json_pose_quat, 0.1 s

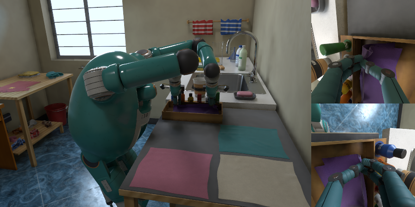R 236 245 55, -4 47 -88, -5 88 47, 0, tips 0 -7 144, 12 4 145, -12 0 146. L 421 253 58, -2 48 -88, 5 -88 -48, 0, tips 0 1 143, 12 -9 145, -12 -11 145. Base. Camera 516 -1000 524, -29 89 -35, 95 30 -4
{"right": {"position": [0.236, 0.245, 0.055], "rotation": [0.013, 0.028, -0.970, -0.241], "gripper": 0.000, "thumb": [0.000, -0.007, 0.144], "index": [0.012, 0.004, 0.145], "middle": [-0.012, 0.000, 0.146]}, "left": {"position": [0.421, 0.253, 0.058], "rotation": [0.246, -0.969, -0.028, 0.001], "gripper": 0.000, "thumb": [0.000, 0.001, 0.143], "index": [0.012, -0.009, 0.145], "middle": [-0.012, -0.011, 0.145]}, "base": [0.000, 0.000, 0.000]}

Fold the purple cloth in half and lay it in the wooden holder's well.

{"right": {"position": [0.235, 0.248, 0.046], "rotation": [0.012, 0.023, -0.968, -0.250], "thumb": [0.000, 0.007, 0.136], "index": [0.012, -0.004, 0.140], "middle": [-0.012, -0.012, 0.139]}, "left": {"position": [0.421, 0.255, 0.050], "rotation": [0.251, -0.968, -0.027, 0.001], "thumb": [0.000, -0.012, 0.136], "index": [0.012, 0.002, 0.141], "middle": [-0.012, 0.000, 0.141]}, "base": [0.000, 0.000, 0.001]}
